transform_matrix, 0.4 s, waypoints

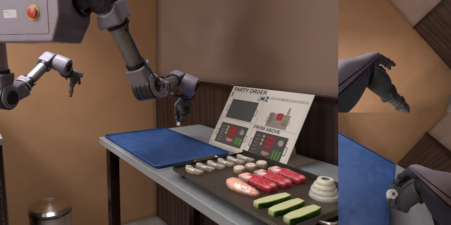R 580 -311 936, 1 -1 -100, 82 57 0, 24, tips 15 25 124, 22 64 125, 5 64 125, -11 40 61, -27 38 55. L 513 236 1088, 39 28 -88, -86 -23 -45, 96, tips 15 12 123, 26 -105 124, 5 -106 125, -16 -106 122, -40 -102 103. Base. Camera -930 -771 1261, 93 32 -17, 32 -95 0
right matrix: -0.570 0.822 0.006 0.580 0.822 0.570 -0.006 -0.311 -0.009 0.002 -1.000 0.936; gripper: 0.024; thumb: 0.015 0.025 0.124; index: 0.022 0.064 0.125; middle: 0.005 0.064 0.125; ring: -0.011 0.040 0.061; little: -0.027 0.038 0.055
left matrix: 0.327 -0.862 0.389 0.513 -0.933 -0.228 0.278 0.236 -0.151 -0.453 -0.878 1.088; gripper: 0.096; thumb: 0.015 0.012 0.123; index: 0.026 -0.105 0.124; middle: 0.005 -0.106 0.125; ring: -0.016 -0.106 0.122; little: -0.040 -0.102 0.103
base: 0.000 0.000 0.000

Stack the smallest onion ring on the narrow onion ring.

right matrix: -0.571 0.821 0.003 0.579 0.821 0.571 -0.004 -0.311 -0.005 0.000 -1.000 0.965; gripper: 0.009; thumb: 0.015 0.031 0.123; index: 0.022 0.062 0.124; middle: 0.005 0.061 0.125; ring: -0.011 0.041 0.059; little: -0.027 0.039 0.053
left matrix: 0.327 -0.861 0.389 0.513 -0.933 -0.228 0.278 0.236 -0.151 -0.454 -0.878 1.088
